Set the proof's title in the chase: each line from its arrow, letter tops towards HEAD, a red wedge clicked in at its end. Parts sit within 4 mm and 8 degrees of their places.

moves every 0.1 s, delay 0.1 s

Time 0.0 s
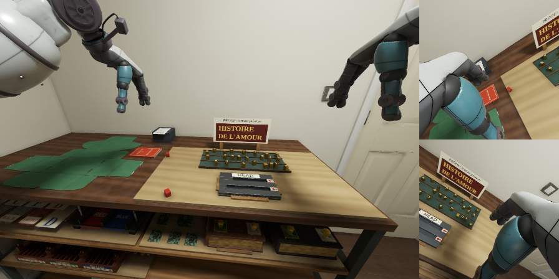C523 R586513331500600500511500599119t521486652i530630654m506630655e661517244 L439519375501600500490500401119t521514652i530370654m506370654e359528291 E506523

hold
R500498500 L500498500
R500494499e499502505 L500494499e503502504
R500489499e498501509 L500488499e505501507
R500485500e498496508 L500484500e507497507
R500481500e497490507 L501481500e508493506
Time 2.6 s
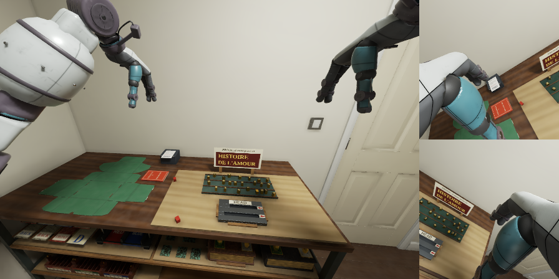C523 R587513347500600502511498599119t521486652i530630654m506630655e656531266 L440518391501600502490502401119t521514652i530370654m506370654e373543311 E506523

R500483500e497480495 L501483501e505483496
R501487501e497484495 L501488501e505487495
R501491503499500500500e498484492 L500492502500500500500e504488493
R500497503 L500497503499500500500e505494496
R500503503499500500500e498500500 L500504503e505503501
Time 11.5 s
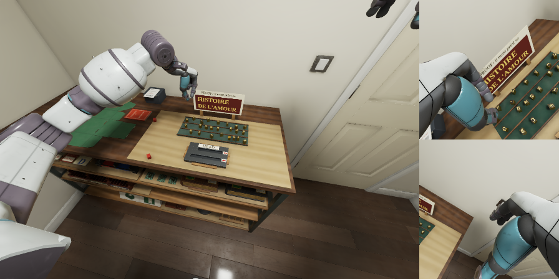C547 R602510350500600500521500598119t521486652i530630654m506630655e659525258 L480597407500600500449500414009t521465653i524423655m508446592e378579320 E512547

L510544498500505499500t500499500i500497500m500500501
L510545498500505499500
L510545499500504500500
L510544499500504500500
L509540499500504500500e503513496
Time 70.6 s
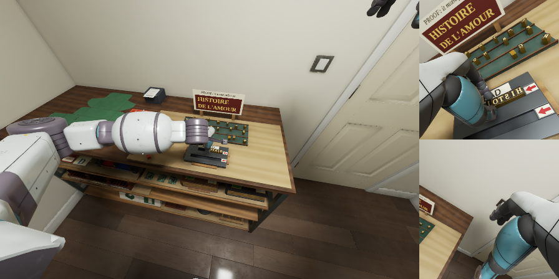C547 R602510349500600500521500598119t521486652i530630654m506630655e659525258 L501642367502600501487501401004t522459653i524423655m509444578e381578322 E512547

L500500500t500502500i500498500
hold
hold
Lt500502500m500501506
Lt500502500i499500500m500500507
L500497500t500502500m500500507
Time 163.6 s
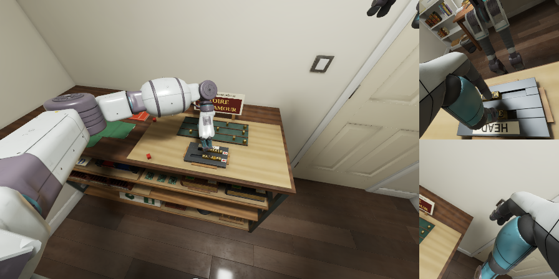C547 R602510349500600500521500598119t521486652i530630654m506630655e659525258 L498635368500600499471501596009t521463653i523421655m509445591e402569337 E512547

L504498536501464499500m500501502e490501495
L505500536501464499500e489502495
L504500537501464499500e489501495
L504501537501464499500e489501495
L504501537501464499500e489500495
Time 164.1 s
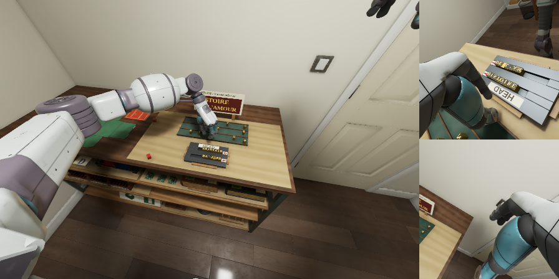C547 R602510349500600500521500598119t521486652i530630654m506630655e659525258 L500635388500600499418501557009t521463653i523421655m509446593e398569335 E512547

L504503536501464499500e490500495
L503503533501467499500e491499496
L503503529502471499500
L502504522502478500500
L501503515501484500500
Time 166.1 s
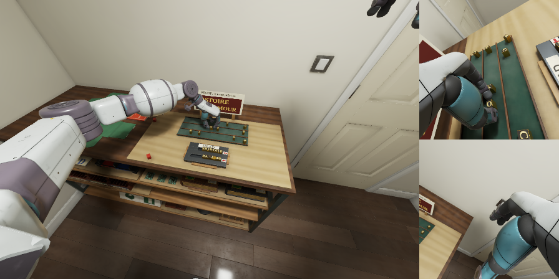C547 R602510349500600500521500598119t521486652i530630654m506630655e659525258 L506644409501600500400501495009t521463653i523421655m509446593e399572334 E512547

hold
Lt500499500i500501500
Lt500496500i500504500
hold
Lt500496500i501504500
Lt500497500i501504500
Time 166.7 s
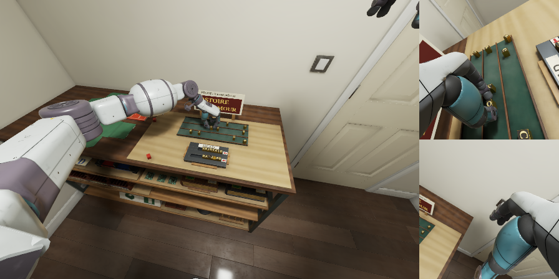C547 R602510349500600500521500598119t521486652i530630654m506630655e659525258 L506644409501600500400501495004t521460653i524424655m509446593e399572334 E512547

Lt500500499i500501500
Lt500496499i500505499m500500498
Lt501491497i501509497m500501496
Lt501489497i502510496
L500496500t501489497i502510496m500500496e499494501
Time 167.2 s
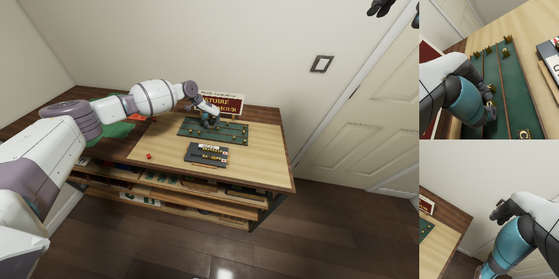C547 R602510349500600500521500598119t521486652i530630654m506630655e659525258 L506644409501600500400501495002t521458652i524426654m509446590e399572334 E512547

L500490500m500500496
L500482500i501510497m500500496
L499481498500499500500m500500496
L498486492500494500500
L496493484500488500500m500500496
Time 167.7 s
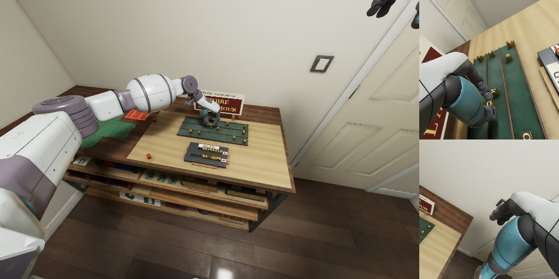C547 R602510349500600500521500598119t521486652i530630654m506630655e659525258 L505636408501600500400501491002t521458652i524426654m509446584e396568334 E512547

L492497474500481500500
L490497467500476500500m500500496e462484482
L490497463500474499500e464491479
L492498462499474499500e470508476
L493498463499473499500t502490497m500498499e475523475
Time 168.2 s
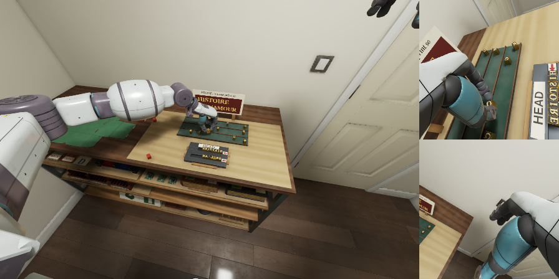C547 R602510350500600500521500598119t521486652i530630654m506630655e659525258 L501635392501600500413501451002t521458652i524426654m509446579e378565324 E512547

L491500461500471500500e479532474
L489501458500468501500e483528476
L489498458500467500500
L490498457500467500500
L490502461499471501500
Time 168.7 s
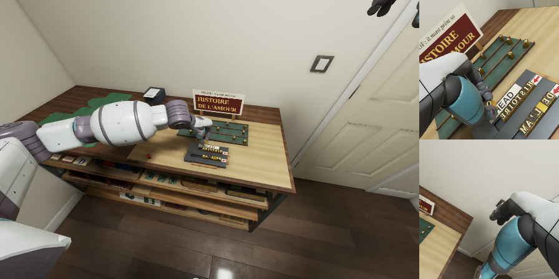C547 R602510350500600500521500598119t521486652i530630654m506630655e659525258 L495634369502600501455502411002t522458652i524426654m509444579e370578313 E512547

L492501468500475501500
L494503477499482501500
L496504485499488501500e506506503
L498504493499494502500
L500505497
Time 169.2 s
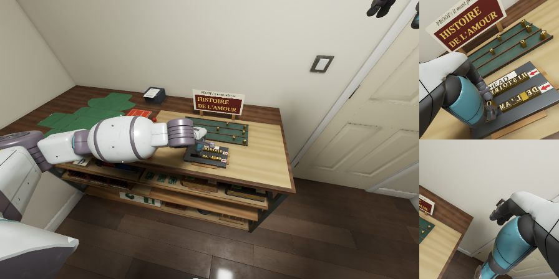C547 R602510349500600500521500598119t521486652i530630654m506630655e659525258 L492635358502600501483501401002t522458652i524426654m509444579e371582311 E512547

L500504500
hold
hold
hold
L500501500500499500500
L500503500500498500500
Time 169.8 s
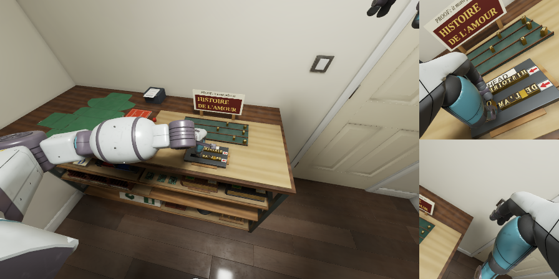C547 R602510349500600500521500598119t521486652i530630654m506630655e659525258 L492636358501600500484500401002t522458652i524426654m509444579e371583312 E512547

L499505500500498500500
L499506500500498500500
L499506500500498500500
L500506500
L500506500
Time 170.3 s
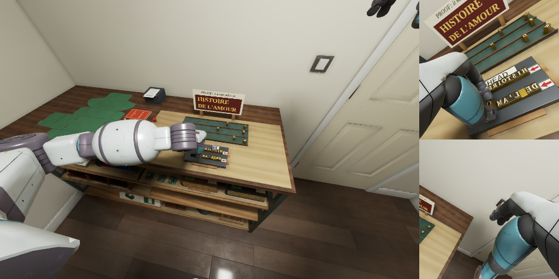C547 R602510349500600500521500598119t521486652i530630654m506630655e659525258 L491639358501600500487500401002t522458652i524426654m509444579e372585311 E512547

L500505500
L501505500
L503505499
L503504499
hold
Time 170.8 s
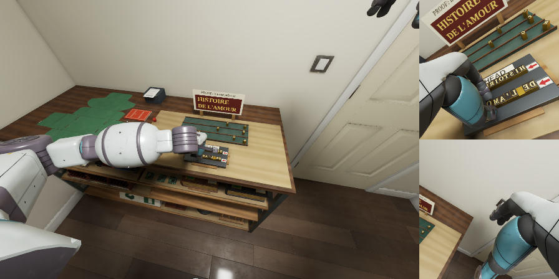C547 R602510349500600500521500598119t521486652i530630654m506630655e659525258 L492642357501600500487500401002t522458652i524426654m509444579e373587311 E512547

L500501500
hold
hold
hold
Lt501494499i501506499
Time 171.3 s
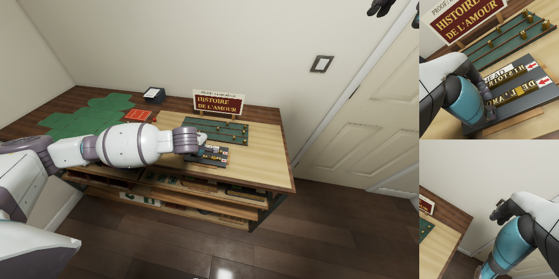C547 R602510349500600500521500598119t521486652i530630654m506630655e659525258 L492642357501600500487500401002t522458652i524426654m509444579e373587311 E512547

Lt500499500i500501500
Lt500501500i500499500
hold
Lt500501499i500499499
Lt500501500
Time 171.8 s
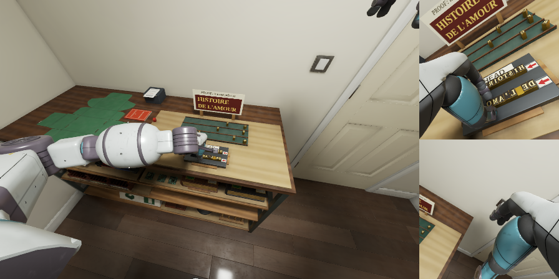C547 R602510349500600500521500598119t521486652i530630654m506630655e659525258 L492642357501600500487500401005t521460652i524424654m509444579e373587311 E512547

Li500499500
hold
L500498500t501501500m500500501
L500495500t500502500i499499500m500501506
L500490500m500500507
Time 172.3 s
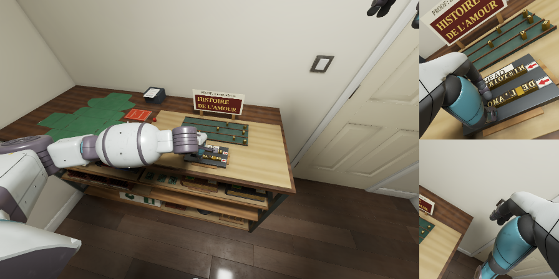C547 R602510349500600500521500598119t521486652i530630654m506630655e659525258 L492641357501600500487500401007t522461653i524422654m509444580e373586311 E512547

L500485500t500502500i500498500m500501505
L504485503500501500500m500503506
L511491508500503500500t500501501m499502506e507495509
L520496516500506500500e514497514
L530497525501510500500e522499519
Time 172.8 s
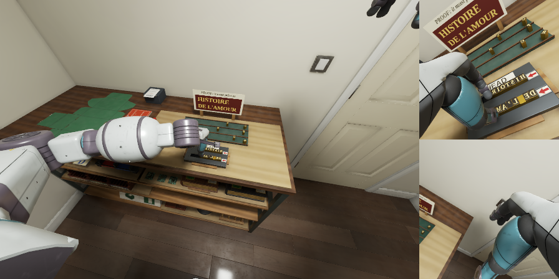C547 R602510349500600500521500598119t521486652i530630654m506630655e659525258 L497636361502600501483501402009t521463653i524420654m508447590e376584316 E512547

L537498530500512500500m500499502e527501521
L539497532500512500500m500499502e530500521
L539497532501512500500e530499520
L539498531501513499500e530499519
L539499531500513499500e531499519
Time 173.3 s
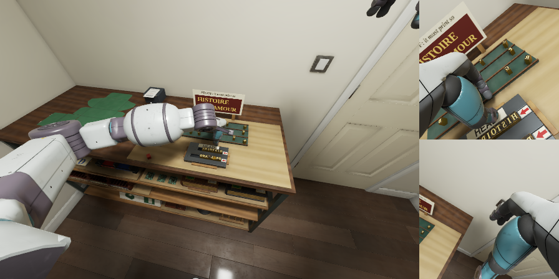C547 R602510350500600500521500598119t521486652i530630654m506630655e659525258 L517635378501600500461500408010t521463654i524420654m508446592e393584327 E512547

L539499531500512499500e532498518
L539500531501512499500e533497517
L538501532501513499500
L538502532501513499500
L538502531501512499500
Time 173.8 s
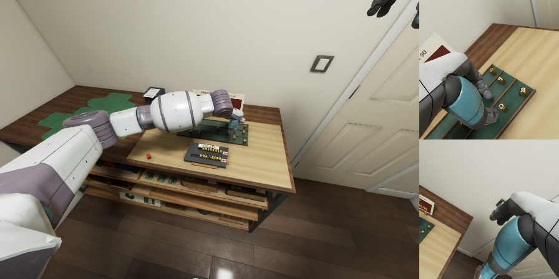C547 R602510349500600500521500598119t521486652i530630654m506630655e659525258 L538635394501600499440500420010t521463654i524420654m508446593e412582336 E512547

L536502530501511499500
L532503526501510499500
L525503521501508500500e528495508
L518503515501506500500e520495505
L511502509501504499500
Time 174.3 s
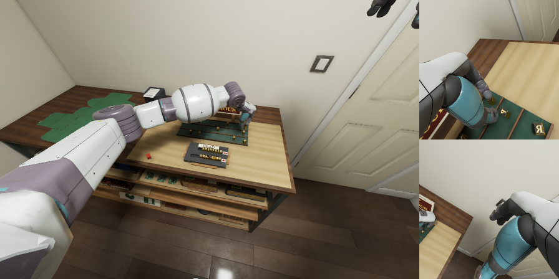C547 R602510349500600500521500598119t521486652i530630654m506630655e659525258 L554636406501600500427500431010t521463654i524420654m508446593e429580341 E512547

L504502503
hold
hold
hold
L502504508500499500500
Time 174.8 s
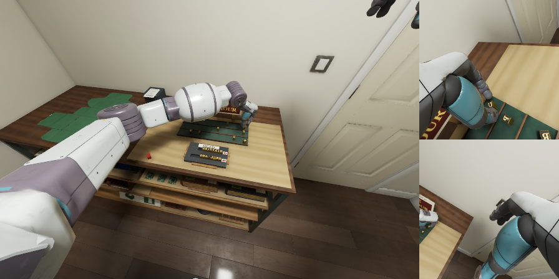C547 R602510350500600500521500598119t521486652i530630654m506630655e659525258 L555637407502600500426501433010t521463654i524420654m508446593e430580341 E512547

L503508514500498500500
L503513511
L500515504500499500500
L499512500
L500506500
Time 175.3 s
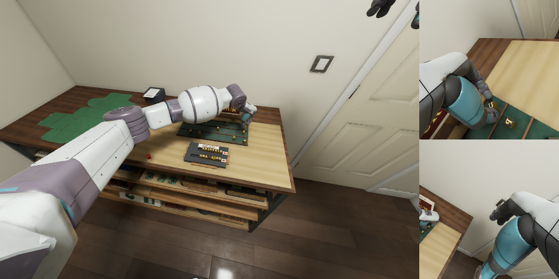C547 R602510349500600500521500598119t521486652i530630654m506630655e659525258 L556643411502600500428501431010t521463654i524420654m508446593e433583341 E512547

L500502500
hold
hold
hold
Lt500497500
Lt500494500i500503501
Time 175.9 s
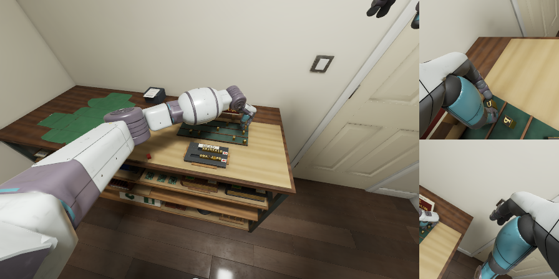C547 R602510350500600500521500598119t521486652i530630654m506630655e659525258 L556643411502600500428501431009t521463654i524420654m508446593e434583341 E512547

Lt500494500
Lt500494499i500504500
Lt500494500i500506500
Lt500497499i500504499
Lt501494498i501508498m500500498
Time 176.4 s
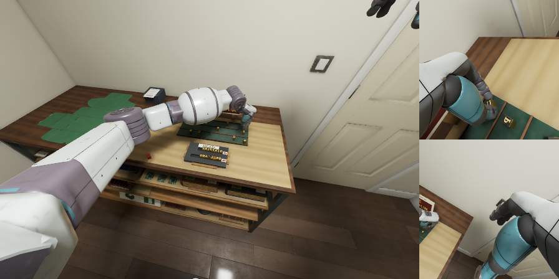C547 R602510350500600500521500598119t521486652i530630654m506630655e659525258 L556643411502600500428501431002t521457654i523424656m508446593e434583341 E512547

Lt501489496i502512496m500501496
L500499500t501487496i502512496
L500495500i502512496m500500496
L500490500m500500496
L501484500t502487496m500500496
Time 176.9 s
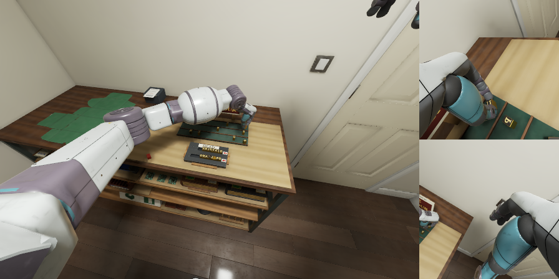C547 R602510349500600500521500598119t521486652i530630654m506630655e659525258 L556641411502600500428501431001t521457653i524425655m508446587e433582341 E512547

L499481499m500500496
L492486494500498500500e488492501
L483494487500495500500m500500496e478496498
L471498477500492500500
L462498470499490500500t502488497m500500497
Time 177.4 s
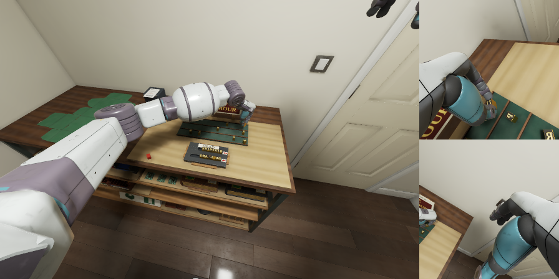C547 R602510350500600500521500598119t521486652i530630654m506630655e659525258 L549635406502600501433502426001t521456653i524425655m509446581e424580340 E512547

L458497467499489500500m500499498
L458497466499489500500
L459499466499489500500m500498498e458502484
L459500467499488501500e460500483
L459500467499488501500e462500482
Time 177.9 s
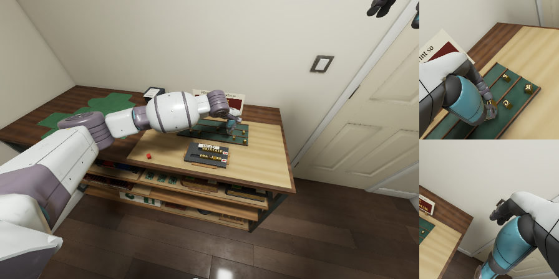C547 R602510349500600500521500598119t521486652i530630654m506630655e659525258 L527634388502600501450502413002t521457653i524425655m509444579e400583332 E512547

L458499467499489501500
L457501466499489501500
L458501466499489501500
L458501467499488501500e466497477
L459501468499488501500e467495477
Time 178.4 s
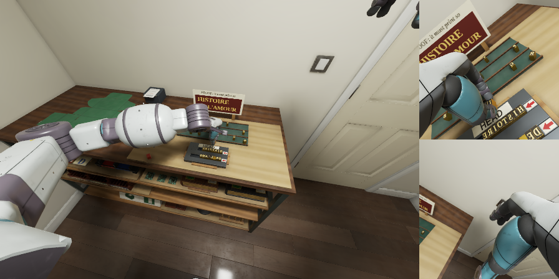C547 R602510350500600500521500598119t521486652i530630654m506630655e659525258 L504634371502600501470502405002t521457653i524425655m509444578e380583319 E512547

L463502471499490501500e471495479
L469503475499492501500e476496482
L478502482499494501500
L485502489499496500500
L493504494499498500500
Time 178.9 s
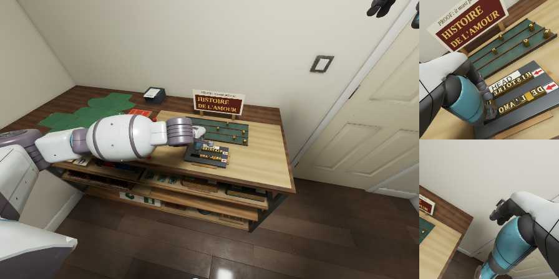C547 R602510350500600500521500598119t521486652i530630654m506630655e659525258 L489635359502600501483502401002t521457653i524425655m509444578e368581310 E512547

L498505498
hold
L500501501
L500500501
hold
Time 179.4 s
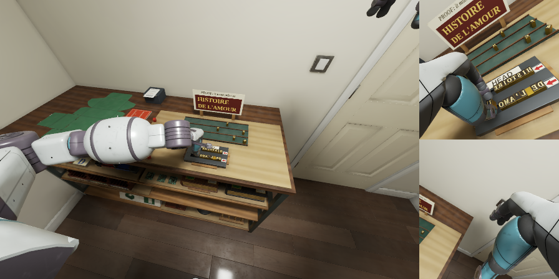C547 R602510350500600500521500598119t521486652i530630654m506630655e659525258 L488637359502600501484501401002t521457653i524425655m509444578e368581310 E512547

hold
L500502500500498500500
L500505500500496500500
L500506499500496500500
L499506499
L499506500
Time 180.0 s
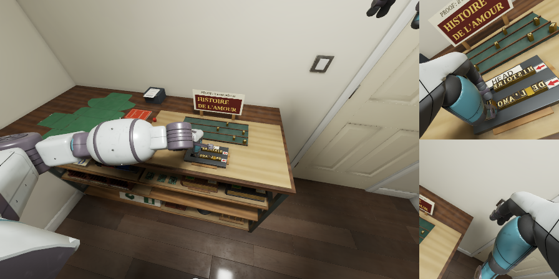C547 R602510350500600500521500598119t521486652i530630654m506630655e659525258 L488639358502600501488501401002t521457653i524425655m509444578e369583310 E512547

L500506500t503487496
L501505500
L501505500
L502505499
L503504499
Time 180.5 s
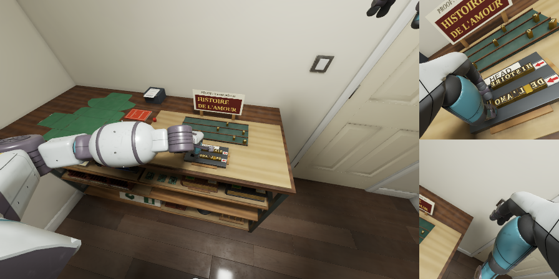C547 R602510350500600500521500598119t521486652i530630654m506630655e659525258 L489642358502600501488501401002t522456653i524424655m509444578e370585309 E512547

L502502500
L500501500
L500501500
hold
hold
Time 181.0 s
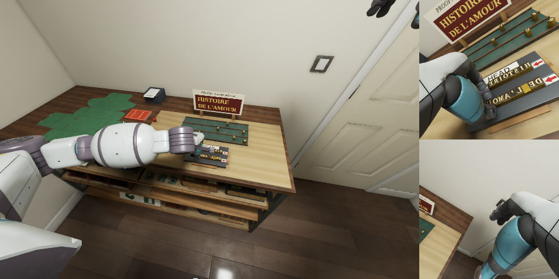C547 R602510350500600500521500598119t521486652i530630654m506630655e659525258 L489643358502600501488501401002t522456653i524425655m509444578e370585309 E512547

Lt502490497i502510497
Lt501496499i501504499
Lt500501500i499500500
Li499499500
hold
Lt500501500i500499500
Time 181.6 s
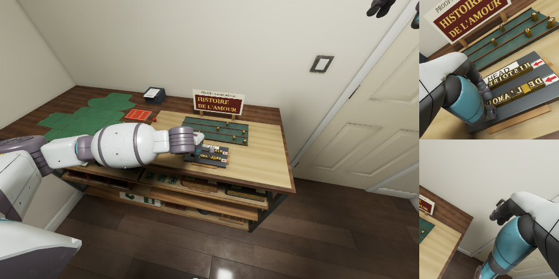C547 R602510350500600500521500598119t521486652i530630654m506630655e659525258 L489643358502600501488501401004t521458654i523423655m509444578e370585309 E512547

Lt500502500i500498500
Lt501504500i500495500
Lt500504500
Lt500502500
Li500499500
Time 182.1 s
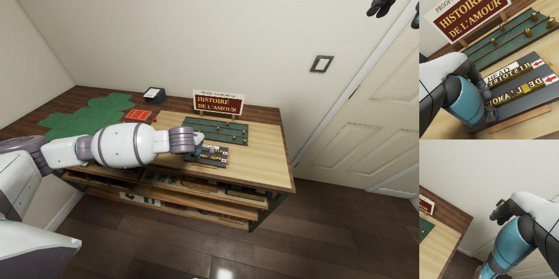C547 R602510350500600500521500598119t521486652i530630654m506630655e659525258 L489643358502600501488501401010t522462654i523419655m509444578e370585309 E512547

L500497500
L500493500i500501500
L500488500t500501500m500501505
L500484500i500502500m500502509
L508486503500503500500m500501510e504493508
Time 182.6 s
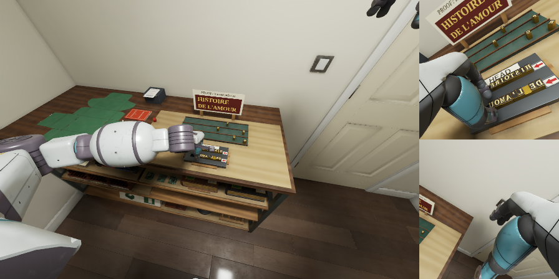C547 R602510350500600500521500598119t521486652i530630654m506630655e659525258 L489639358502600501488501401010t521463654i523419655m509445581e370584310 E512547

L518492507500508501500m500500505e510495513
L532496512500516501500m500499504e518499517
L544497516500522500500m500500503e524500521
L550497518500524500500m500500503e528499523
L551498518500525499500m500500502e531498523
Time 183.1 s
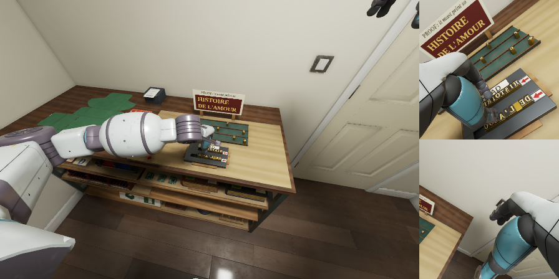C547 R602510349500600500521500598119t521486652i530630654m506630655e659525258 L504635363501600500463501407010t521463654i524420655m509445590e381582320 E512547

L551498518500525499500m500500502e532497523
L550500518500525499500e534497523
L551501518500526499500e536496522
L550502519500525499500e538495521
L545503517500522499500e537496518
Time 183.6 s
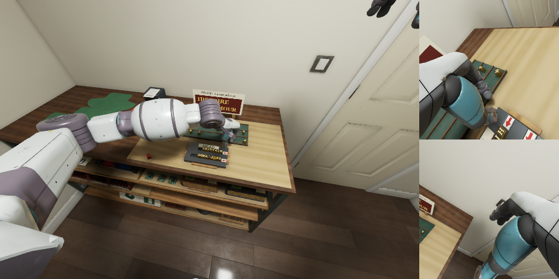C547 R602510349500600500521500598119t521486652i530630654m506630655e659525258 L532635373500600500425500434010t521463654i524420655m509445592e401580333 E512547

L539504514500519499500e533497515
L529503510501515498500e526498511
L519503507501510499500
L509502504500505499500
L504501501500502499500
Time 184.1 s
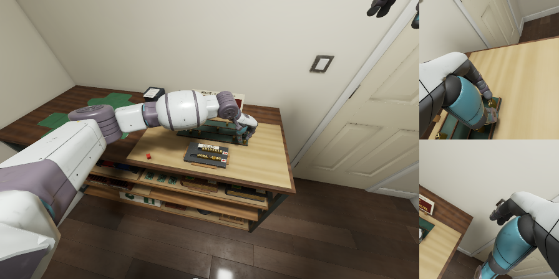C547 R602510349500600500521500598119t521486652i530630654m506630655e659525258 L549636379501600500409501458010t521463654i524420655m509445592e413578338 E512547

hold
hold
L503504506
L506509512
L505513509
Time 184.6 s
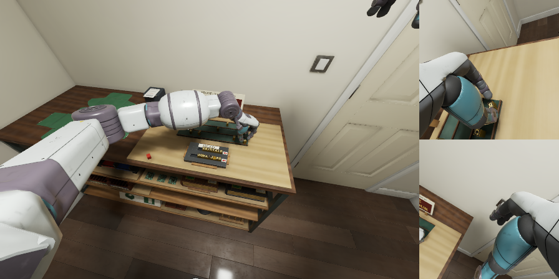C547 R602510349500600500521500598119t521486652i530630654m506630655e659525258 L550638381502600500409501459010t521463654i524420655m509445592e416580339 E512547

L502514503
L500511500
L500507500
hold
hold
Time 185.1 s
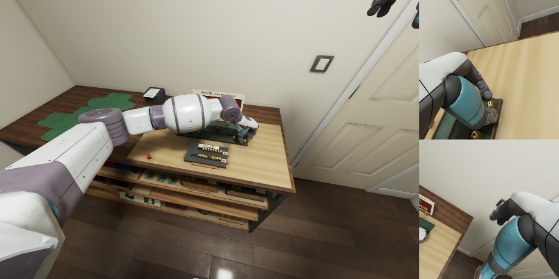C547 R602510349500600500521500598119t521486652i530630654m506630655e659525258 L551643382502600500409501459010t521463654i524420655m509445592e417582338 E512547

hold
Lt500496500i500505500
Lt500494500i500506500
Li501506500
Lt500494500i501506500
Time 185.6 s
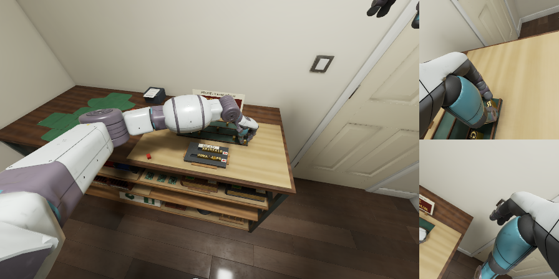C547 R602510349500600500521500598119t521486652i530630654m506630655e659525258 L551643382502600500409501459004t521460654i524424655m509445592e417582338 E512547

Lt500497499i501505499
Lt501492497i501509497m500500497
Lt501488495i502512495m500501496
hold
L500497500t502487496i502512496m500500496
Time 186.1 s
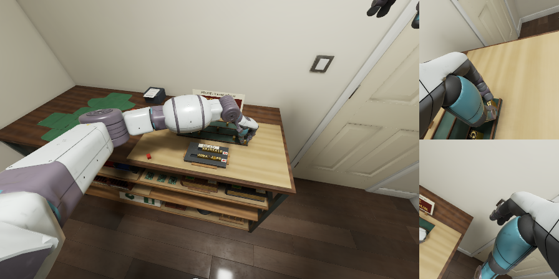C547 R602510349500600500521500598119t521486652i530630654m506630655e659525258 L551643382501600500409501459002t521459653i524426655m509446589e417582338 E512547

L500493500m500500496
L500487500t502488497m500500496
L500482500m500500496
L495483498500498500500
L487489495499494500500m500500496
